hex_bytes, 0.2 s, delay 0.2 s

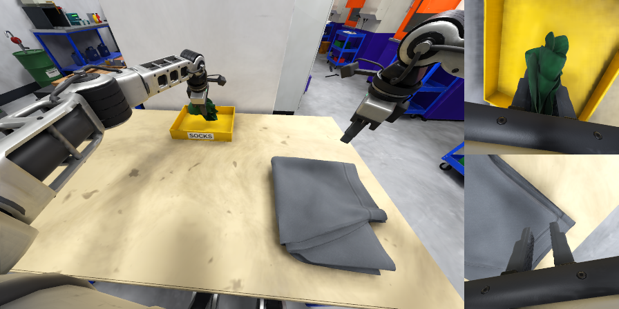R 304 247 322, 2 98 18, 66 -15 74, 23. L -116 329 602, 2 94 35, -6 35 -94, 20. Base. Head 11 45. Camera 428, 0 70 71, 100 0 0

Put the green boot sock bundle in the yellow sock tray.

800800800800800800CA88058068438117FF802D9E800800800800800
